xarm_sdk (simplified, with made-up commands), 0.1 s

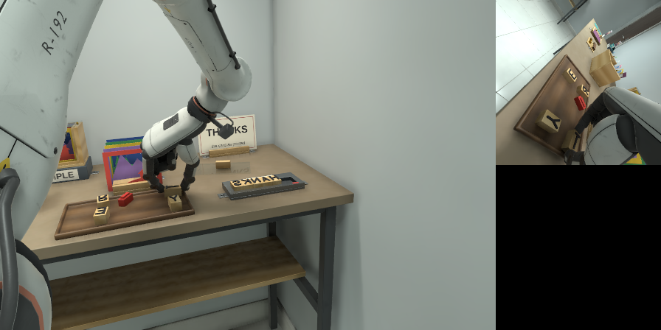R 696 -2 834, 36 7 -93, -16 99 1, 18, tips 21 38 176, 21 94 178, 10 62 92, -14 58 82, -31 59 74. Camera -68 -178 1125, 95 -1 -31, -2 -100 -4
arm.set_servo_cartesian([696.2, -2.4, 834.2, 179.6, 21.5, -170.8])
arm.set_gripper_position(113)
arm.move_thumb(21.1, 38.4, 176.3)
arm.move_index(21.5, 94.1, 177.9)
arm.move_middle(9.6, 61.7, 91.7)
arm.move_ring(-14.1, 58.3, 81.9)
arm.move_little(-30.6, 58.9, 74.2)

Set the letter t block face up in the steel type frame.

arm.set_servo_cartesian([696.6, -2.9, 836.2, 179.6, 21.5, -170.8])
arm.set_gripper_position(19)
arm.move_thumb(22.2, 53.1, 172.6)
arm.move_index(23.4, 79.9, 174.4)
arm.move_middle(9.6, 63.2, 89.3)
arm.move_ring(-14.6, 59.7, 79.5)
arm.move_little(-30.5, 59.7, 71.8)
